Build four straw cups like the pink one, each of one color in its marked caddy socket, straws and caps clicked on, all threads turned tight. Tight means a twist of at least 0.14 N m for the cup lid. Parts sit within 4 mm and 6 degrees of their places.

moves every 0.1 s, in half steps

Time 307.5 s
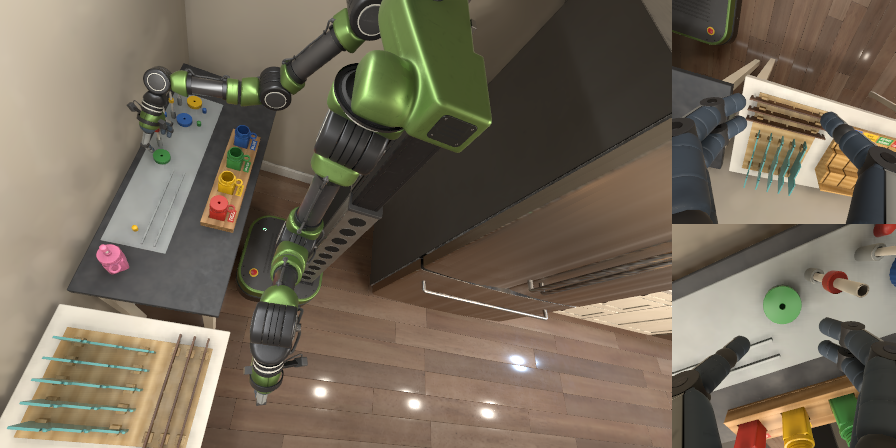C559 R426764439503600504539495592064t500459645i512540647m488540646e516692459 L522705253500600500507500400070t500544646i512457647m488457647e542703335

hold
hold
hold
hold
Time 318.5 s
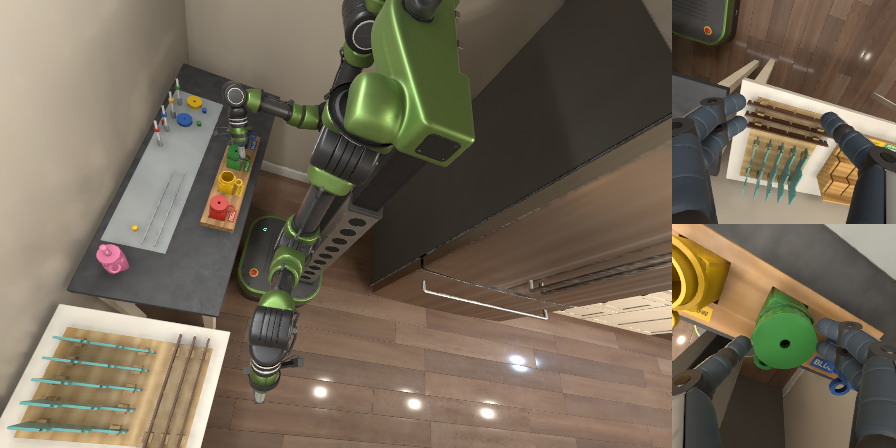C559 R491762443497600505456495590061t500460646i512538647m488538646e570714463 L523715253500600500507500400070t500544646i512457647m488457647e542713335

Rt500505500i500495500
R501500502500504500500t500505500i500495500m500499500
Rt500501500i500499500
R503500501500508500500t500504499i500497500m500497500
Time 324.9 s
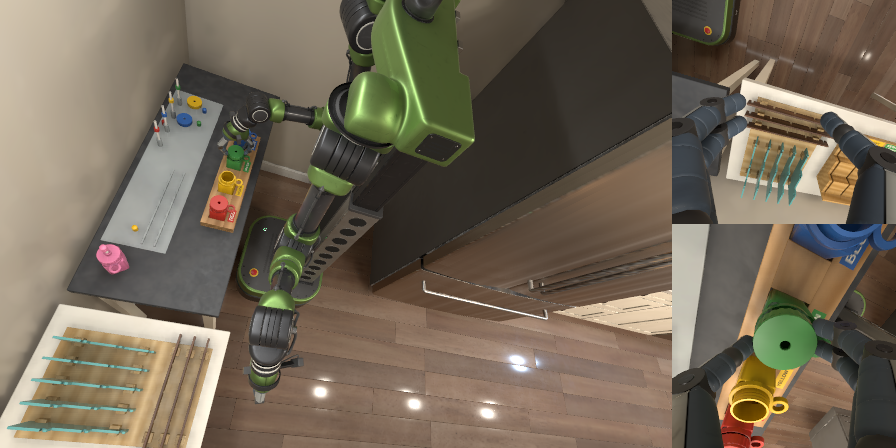C559 R491763443504600502593495536052t500465646i512534647m488535647e589711468 L523715253500600500507500400070t500544646i512457647m488457647e542713335

R503500501500490500500t500498500i500502500m500502500
R503502501500458500500t500497500i500503500m500503500
R503500501501420497500t500497500i500503500m500503500
R501500502500388500500i500503500
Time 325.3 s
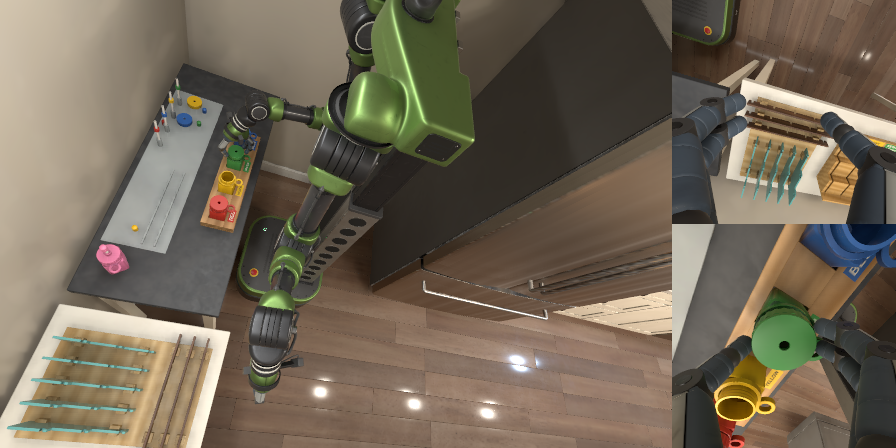C559 R491763444505600504583494555058t500462646i512536647m488538647e588711467 L523715253500600500507500400070t500544646i512457647m488457647e542713335

R500498500500372500500
R500498500498366501500
R500498500498364501500i500501500
R500498500497364499500
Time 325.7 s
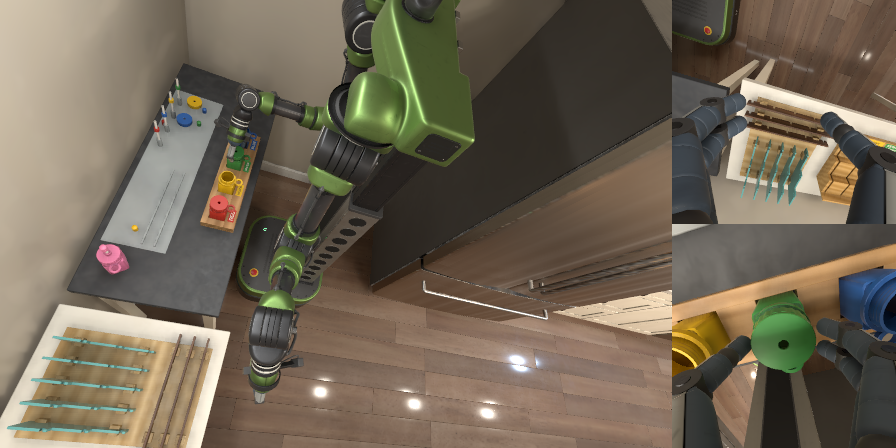C559 R491763443501600506518494598061t500461646i512538647m488539647e580713463 L523715253500600500507500400070t500544646i512457647m488457647e542713335

R501498502499370498500
R501498502499410498500
R503498501499454498500
hold
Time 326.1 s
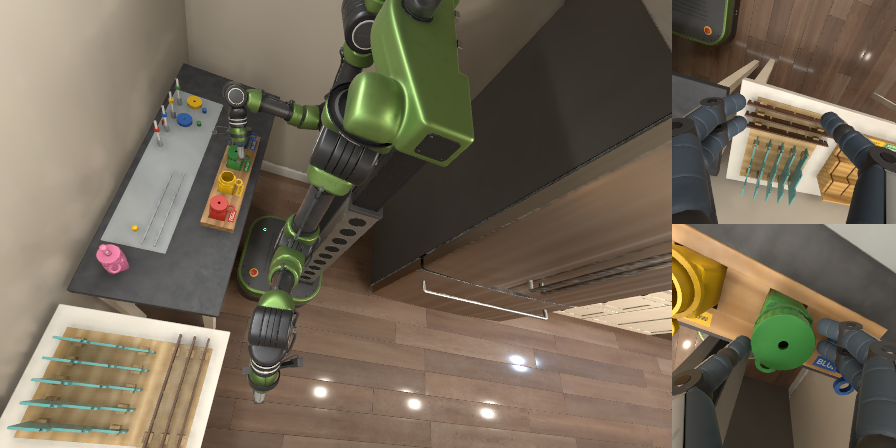C559 R491763443498600505459495591061t500461646i512538647m488539647e571714463 L522715253500600500507500400070t500544646i512457647m488457647e542713335

hold
hold
R501500502t500504500i500496500m500496500
R501500502501502502500t500505500i500495500m500495500
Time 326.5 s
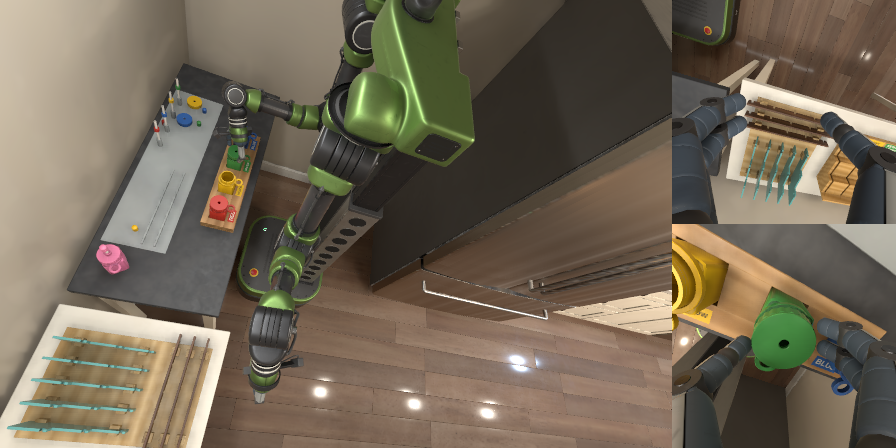C559 R491763443498600505458495591060t500461646i512538647m488538647e571714463 L523715253500600500507500400070t500544646i512457647m488457647e542713335

R501500502501504502500t500505500i500495500m500495500
Rt500505500i500495500m500495500
Rt500501500i500499500m500499500
R503500501500508500500t500504499i500497499m500497499
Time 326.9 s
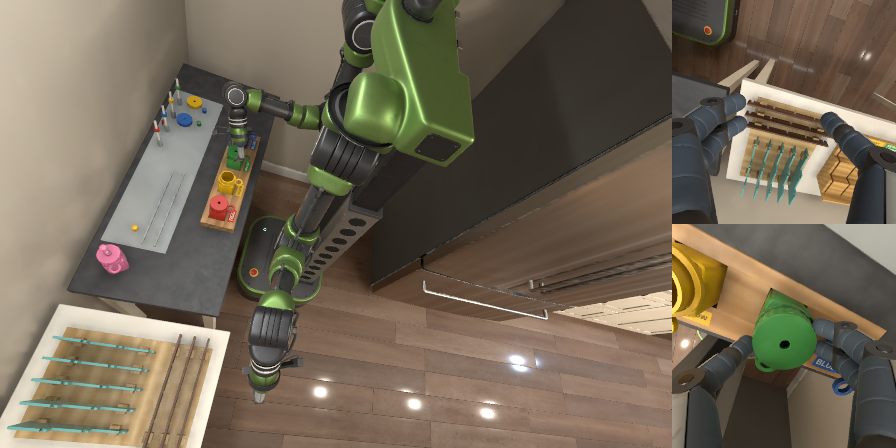C559 R491763443497600505460494591053t500464646i512534647m488535647e571714463 L523715253500600500507500400070t500544646i512457647m488457647e542713335

R503500501500532500500t500508498i500495499m500494499
R501500502500562500500t500510498i500493499m500493499
R501500502500588500500m500493499
R501500502498602501500i500493499m500492499
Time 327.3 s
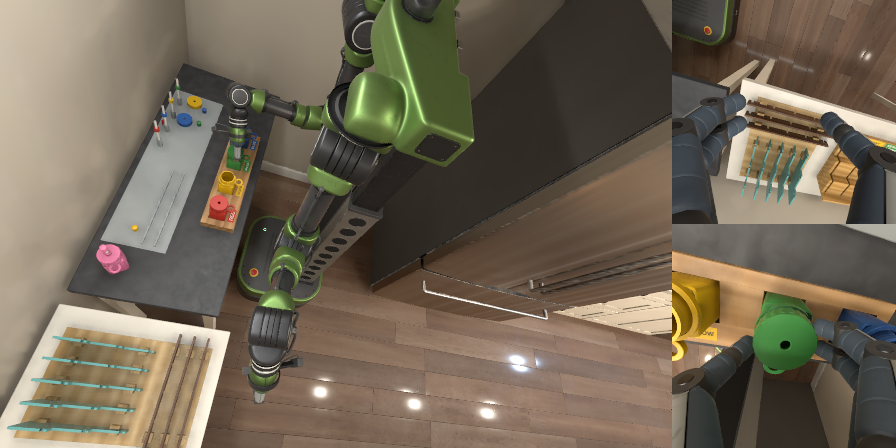C559 R491763443500600506490494599052t500465645i512534646m488535647e575714463 L522715253500600500507500400070t500544646i512457647m488457647e542713335

R503500501499606503500
R501500502499608503500
R501500502501608502500
R501500502498608501500
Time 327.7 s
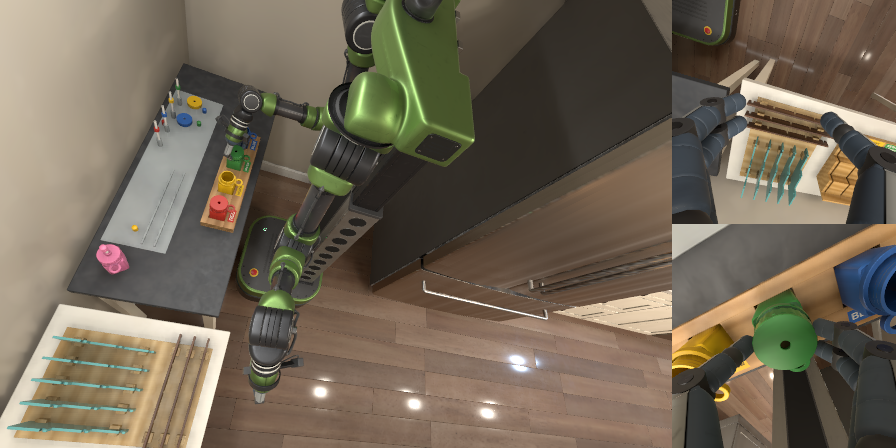C559 R491763443503600505553494584052t500465645i512534646m488535647e584712464 L523715253500600500507500400070t500544646i512457647m488457647e542713335

R501500502499608503500
R501500502499602503500
R500500500499570503500
hold
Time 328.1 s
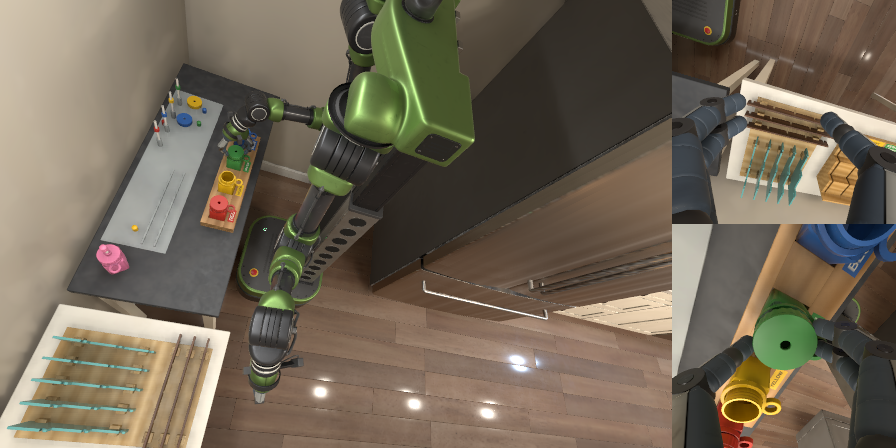C559 R491763444505600503590494543052t500465645i512534646m488535647e589711468 L523715253500600500507500400070t500544646i512457647m488457647e541713335

hold
R503500501500502500500
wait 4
Rt500504500i500496500m500496500
R501500502500498500500t500501500i500499500m500500501
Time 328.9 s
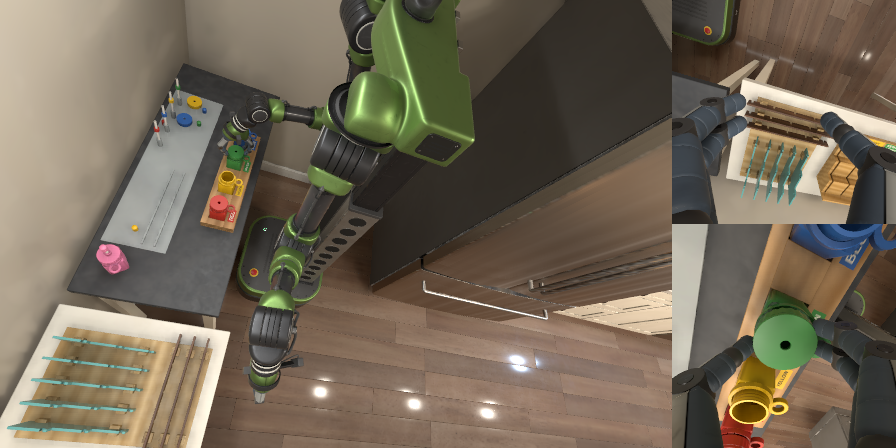C559 R491763444505600502593495536052t500465645i512534646m488535647e589711468 L523715253500600500507500400070t500544646i512457647m488457647e542713335

Rt500499500i500502500m500502500
R500500500500492500500t500497500i500503500m500503500
R502500499500460500500t500496500i500503500m500503500
R503500501500422500500t500497500m500502500
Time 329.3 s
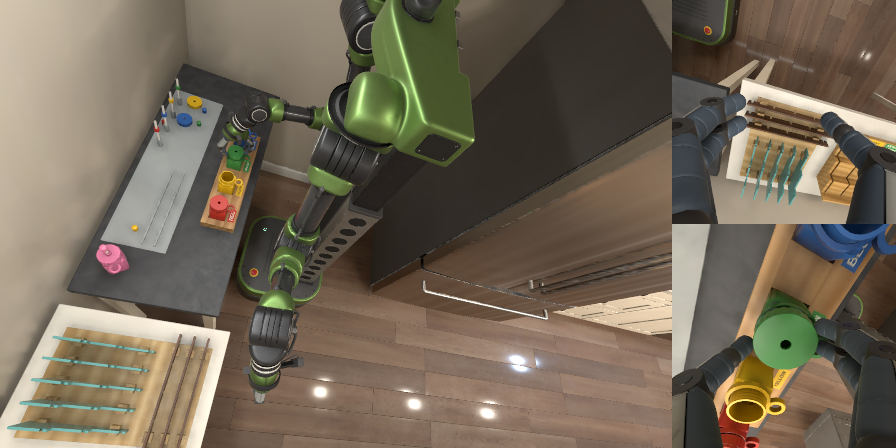C559 R491763443505600503590494543058t500462645i512537647m488538647e588711467 L523715253500600500507500400070t500544646i512457647m488457647e542713335

R503500501500390500500i500502500
R500498500500374500500
R500498500498366501500t500499500
R500498500498364501500
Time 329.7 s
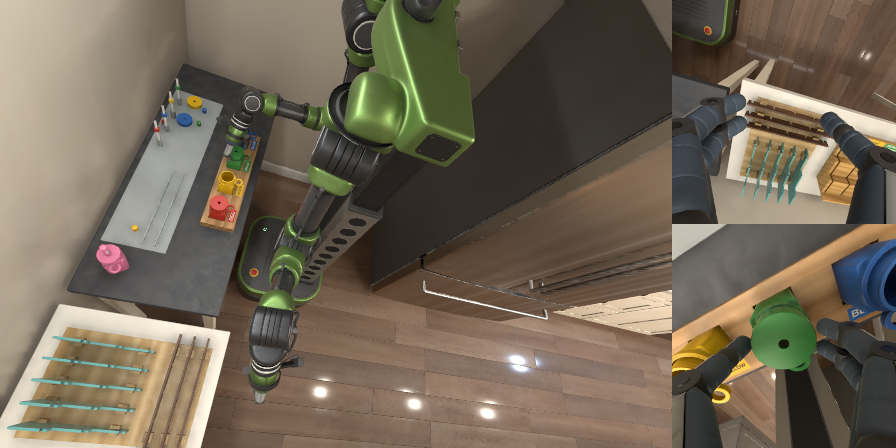C559 R491763443502600506539494592061t500461645i512538647m488539647e583713464 L523715253500600500507500400070t500544646i512457647m488457647e542713335

R501498502497366499500
R501498502499374498500
R501498502499412498500
R503498501500454500500
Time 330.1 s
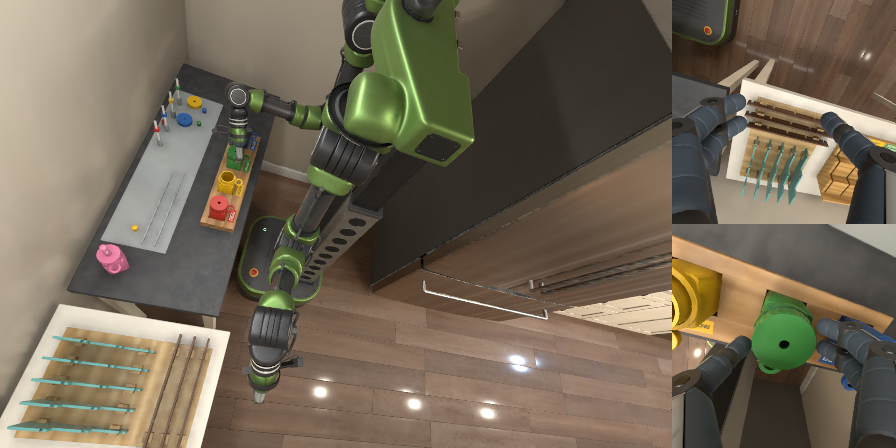C559 R491763443498600505472494596061t500460645i512538647m488539647e572714463 L522715253500600500507500400070t500544646i512457647m488457647e542713335

R503498501500486500500
hold
hold
Rt500504500i500496500m500496499
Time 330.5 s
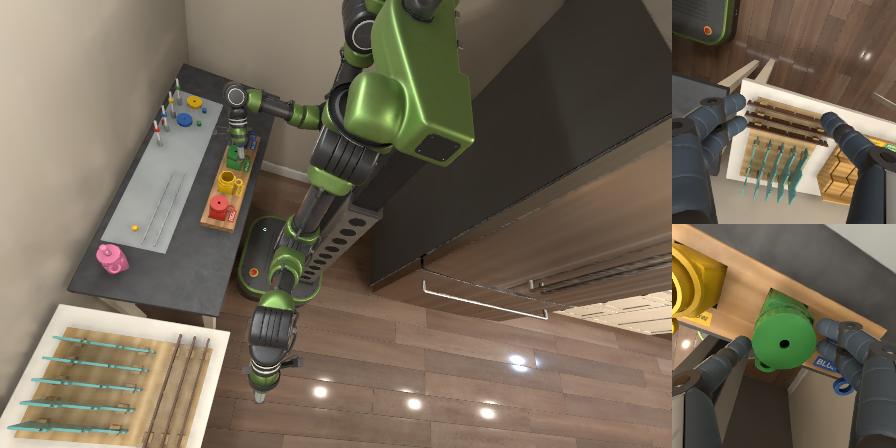C559 R491763443498600505460494592061t500460645i512538647m488539647e571714463 L523715253500600500507500400070t500544646i512457647m488457647e542713335

R501500502500502500500t500505500i500495500m500495499
Rt500505500i500495500m500495500
R501500502500504500500t500505500i500495500m500495500
Rt500501500i500499500m500500501
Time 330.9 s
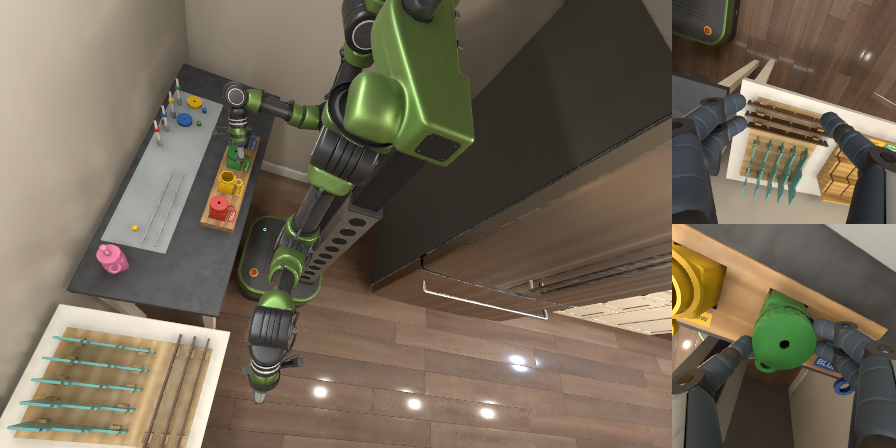C559 R491763443498600505461494592053t500464646i512534647m488535647e571714463 L522715253500600500507500400070t500544646i512457647m488457647e542713335

R503500501500508500500t500504500i500498500m500498500
R503500501500532500500t500507499i500495499m500495499
R501500502500562500500t500510498i500493499m500492498
R501502502500586500500t500509498
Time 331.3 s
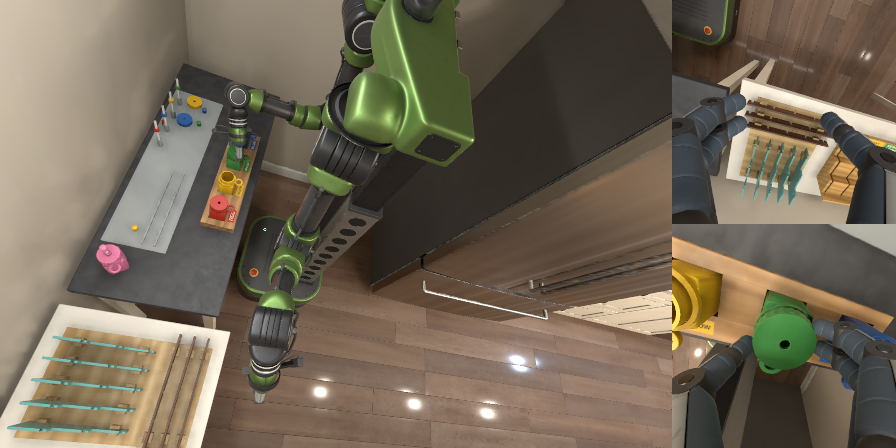C559 R491763443499600506478494597052t500465645i512534647m488535647e573714463 L522715253500600500507500400070t500544646i512457647m488457647e542713335

R501500502499600503500t500509498i500492499m500492499
R503500501499604503500
R501500502499606503500
R501502502500606500500
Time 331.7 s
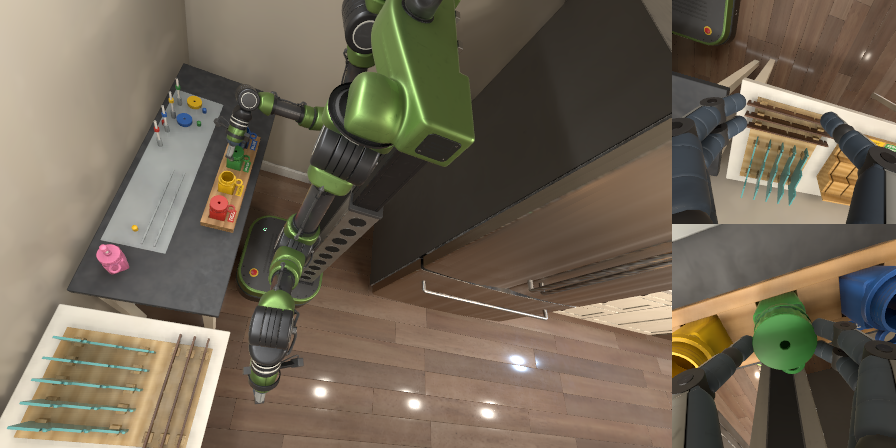C559 R491763443502600505539494592052t500465645i512533647m488535647e582713464 L523715253500600500507500400070t500544646i512457647m488457647e542713335

R501500502498606501500
R501502502499606503500
R501500502499600503500
R500500500499570503500
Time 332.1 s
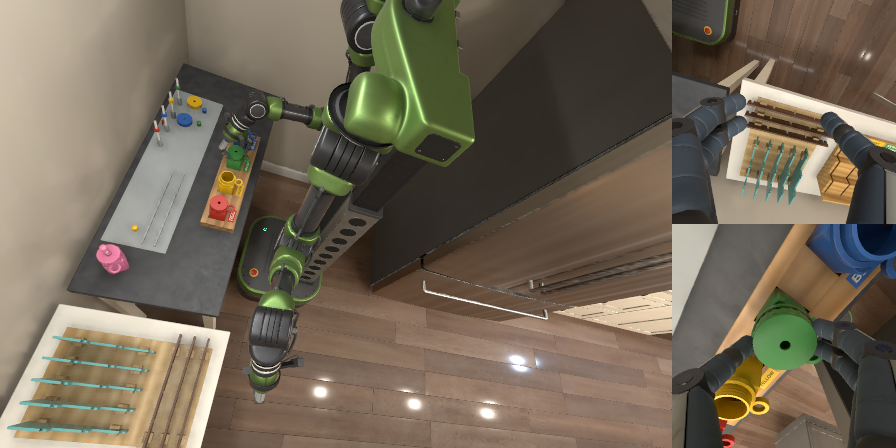C559 R491764444505600503587494549052t500465645i512533647m488535647e588711467 L523715253500600500507500400070t500544646i512457647m488457647e542713335

R500500500499536503500
hold
hold
R500500500500500500500
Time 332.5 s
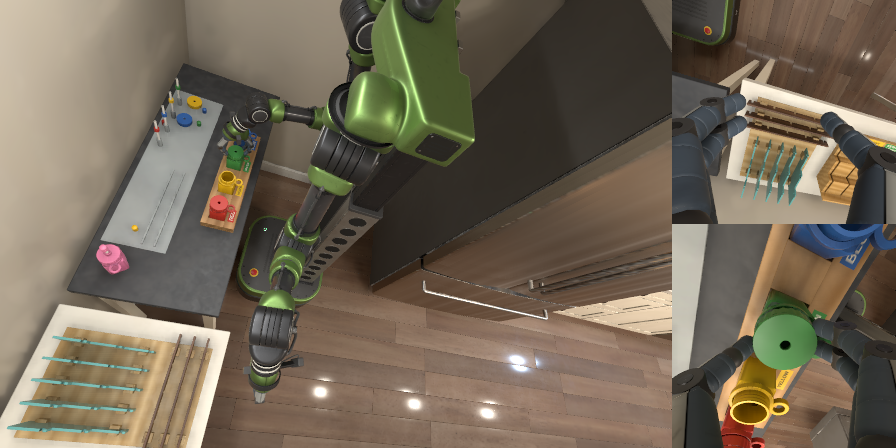C559 R491764444504600502594495535052t500465645i512533647m488535647e589711468 L523715253500600500507500400070t500544646i512457647m488457647e542713335

Rt500507499i500494499m500494499
R501500502500498500500t500502500i500498500m500498500
R503500501t500499500i500501500m500501500
R503500501500498500500t500498500i500502500m500502500
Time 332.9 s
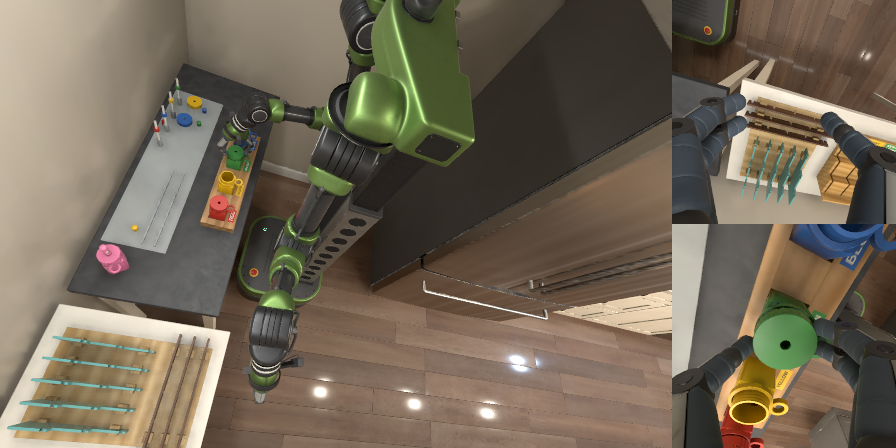C559 R491764444505600502593495536054t500464645i512535647m488536647e589711468 L523715253500600500507500400070t500544646i512457647m488457647e542713335

R503500501500492500500t500497500i500503500m500503500
R503500501500460500500t500497500i500503500m500503500
R503500501500424500500i500503500m500502500
R503500501500394500500
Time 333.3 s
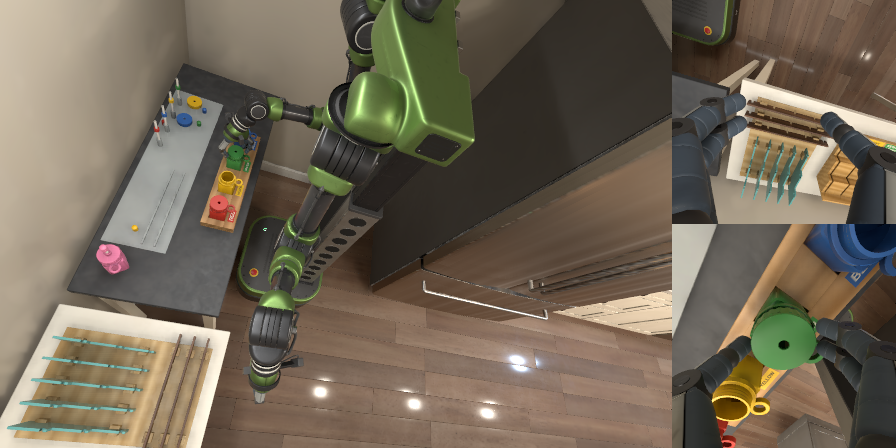C559 R491764444504600504579494561060t500461645i512538647m488538647e588711467 L523715253500600500507500400070t500544646i512457647m488457647e542713335

R500500500500380500500t500499500
R500498500498374501500
R500498500498372501500
R500498500497370499500
